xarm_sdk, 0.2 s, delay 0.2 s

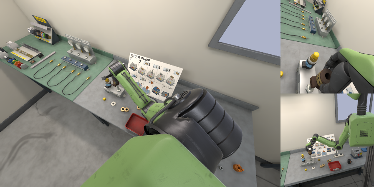R 580 -246 1075, 0 0 -100, 95 -30 0, 36, tips 15 22 124, 24 72 125, 6 73 125, -10 40 59. Head -43 58. Camera 101 -48 1658, 39 -36 -84, -68 -73 0
arm.set_servo_cartesian([580.3, -246.0, 1075.4, 179.9, -0.1, 72.7])
arm.set_gripper_position(317)
arm.move_thumb(14.7, 21.5, 124.1)
arm.move_index(24.3, 71.7, 125.0)
arm.move_middle(6.4, 72.9, 124.8)
arm.move_ring(-9.8, 40.2, 59.1)
head.move(-43.0, 57.6)

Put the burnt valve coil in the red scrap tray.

arm.set_servo_cartesian([516.8, -232.9, 1100.0, 180.0, -0.2, 72.6])
arm.set_gripper_position(188)
arm.move_thumb(16.9, 46.4, 117.0)
arm.move_index(22.4, 59.3, 122.1)
arm.move_middle(6.2, 60.3, 120.9)
arm.move_ring(-9.8, 41.2, 56.7)
head.move(-42.9, 57.6)
